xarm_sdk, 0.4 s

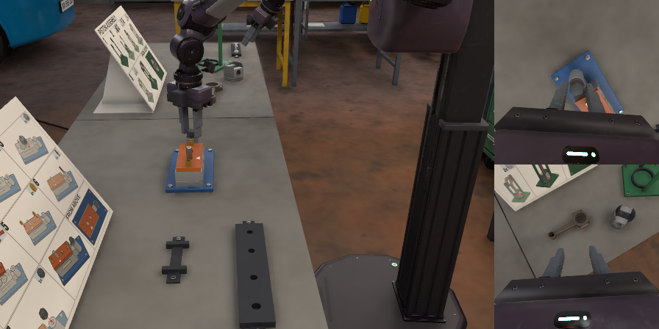R 464 -370 199, 51 -19 -84, -34 -94 0, 45. L 581 113 80, 0 0 -100, -84 54 0, 32. Base. Camera 369 1248 576, 5 -89 -46, -100 -6 0
right.set_servo_cartesian([463.6, -370.1, 199.5, 179.9, -33.0, -19.9])
right.set_gripper_position(345)
left.set_servo_cartesian([580.5, 112.9, 80.1, 179.8, 0.1, -123.0])
left.set_gripper_position(248)
base.move(0.0, 0.0, 0.0)

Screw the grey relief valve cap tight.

right.set_servo_cartesian([463.3, -370.2, 199.6, 179.8, -33.1, -19.9])
left.set_servo_cartesian([580.2, 112.0, 80.1, 179.6, 0.1, -106.0])
